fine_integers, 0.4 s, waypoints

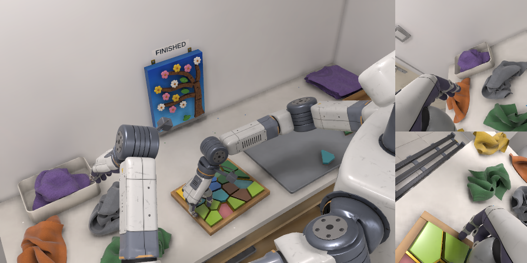R 525 35 39, -5 -16 -98, 26 95 -17, 26, tips 15 19 125, 15 74 126, 6 45 63, -10 43 56, -22 42 51. L 564 284 358, 0 0 -100, -100 0 0, 96, tips 15 12 123, 21 -106 124, 4 -106 125, -12 -107 122, -28 -104 102. Base. Camera 13 650 1028, 49 -59 -63, -79 -61 -5
52494,3526,3892,-4196,-30718,2655,2552,1520,1919,12454,1472,7405,12563,634,4537,6267,-991,4303,5570,-2185,4154,5082,56436,28394,35799,22208,-22212,2,9600,1511,1202,12308,2108,-10566,12423,402,-10619,12530,-1250,-10691,12154,-2809,-10437,10222,0,0,0

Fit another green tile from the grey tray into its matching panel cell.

52500,3631,4271,-4197,-30720,2661,2977,1522,1624,12466,1464,7681,12577,636,4501,6303,-1004,4329,5559,-2147,4155,5075,56432,28404,35795,22206,-22210,3,9600,1511,1202,12308,2108,-10566,12423,402,-10619,12530,-1250,-10691,12154,-2809,-10437,10221,-2,-8,0
